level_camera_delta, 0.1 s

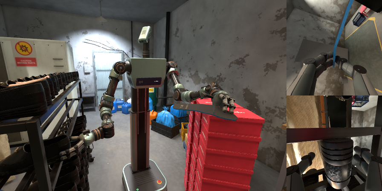R -375 367 528, -74 6 -67, 67 0 -75, 99, tips 0 -58 145, 12 58 147, -12 58 146. L 319 167 470, -28 20 -94, -16 96 25, 0, tips 0 8 145, 12 -7 146, -12 -8 146. Camera 407, 0 21 98, 100 0 0

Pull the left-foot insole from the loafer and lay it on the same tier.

R528497519499499499497t500507500i500496500m500495500 L500500500500500500501t500486493i500511495m500512495
